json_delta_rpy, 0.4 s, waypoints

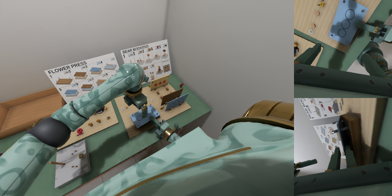R 339 -187 876, 96 24 -12, -13 -1 -99, 14. L 369 -109 1018, 1 0 -100, -96 -27 -1, 110. Base. Camera 109 -35 1441, 54 -28 -79, -46 -89 0

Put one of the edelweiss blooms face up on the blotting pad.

{"right": {"position": {"x": -14.9, "y": -1.6, "z": 0.9}, "rotation": {"roll": 0.0, "pitch": 0.0, "yaw": 4.0}}, "left": {"position": {"x": 0.2, "y": -0.1, "z": -0.1}}, "base": {"forward": 0.1, "left": 0.0, "turn_left": 0.0}}
